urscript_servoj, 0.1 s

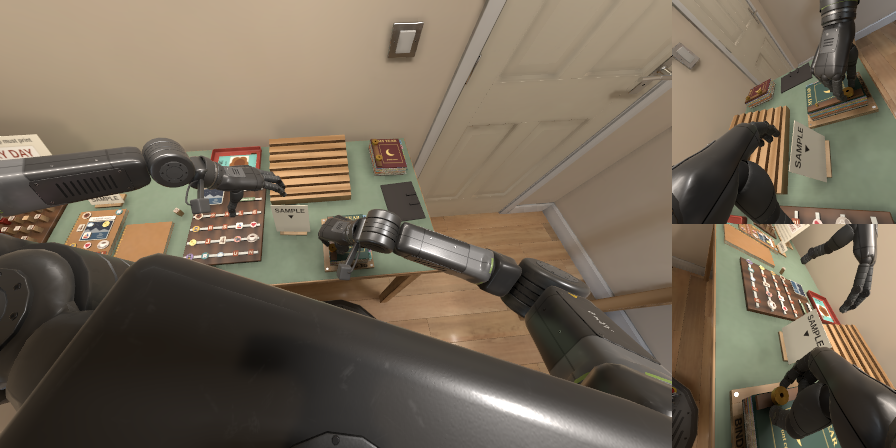R joints 45 19 -84 111 37 -61 17, 280 96 78, 1 -1 -100, 29 96 -1, 13, tips 15 28 124, 15 68 126, 7 44 63, -10 42 56, -22 42 51. L joints 96 94 -122 128 81 -34 -12, 308 313 165, 0 -1 -100, -72 69 -1, 96, tips 15 23 116, 22 -117 117, 4 -117 119, -13 -118 115, -28 -113 96. Torso joints 396. Base. Head 17 62. Camera 52 20 669, 45 14 -88, 29 -96 0
servoj([0.7934, 0.3251, -1.4649, 1.9446, 0.6430, -1.0639, 0.2943]) # right
rq_move(220) # right
set_thumb([0.015, 0.028, 0.124]) # right
set_index([0.015, 0.068, 0.126]) # right
set_middle([0.007, 0.044, 0.063]) # right
set_ring([-0.010, 0.042, 0.056]) # right
set_little([-0.022, 0.042, 0.051]) # right
servoj([1.6827, 1.6438, -2.1251, 2.2361, 1.4144, -0.5886, -0.2052]) # left
rq_move(0) # left
set_thumb([0.015, 0.023, 0.116]) # left
set_index([0.022, -0.117, 0.117]) # left
set_middle([0.004, -0.117, 0.119]) # left
set_ring([-0.013, -0.118, 0.115]) # left
set_little([-0.028, -0.113, 0.096]) # left
set_torso([0.396])
set_base([0.000, 0.000, 0.0000])
set_head([0.2953, 1.0805])

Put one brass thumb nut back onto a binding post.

servoj([0.9609, 0.3096, -1.5477, 1.7999, 1.1434, -0.9227, -0.2934]) # right
rq_move(201) # right
set_thumb([0.015, 0.022, 0.124]) # right
set_index([0.015, 0.073, 0.126]) # right
set_middle([0.007, 0.043, 0.069]) # right
set_ring([-0.010, 0.041, 0.060]) # right
set_little([-0.021, 0.040, 0.054]) # right
servoj([1.6826, 1.6453, -2.1248, 2.2350, 1.4183, -0.5891, -0.2094]) # left
set_index([0.021, -0.117, 0.117]) # left
set_middle([0.004, -0.118, 0.118]) # left
set_little([-0.028, -0.114, 0.095]) # left
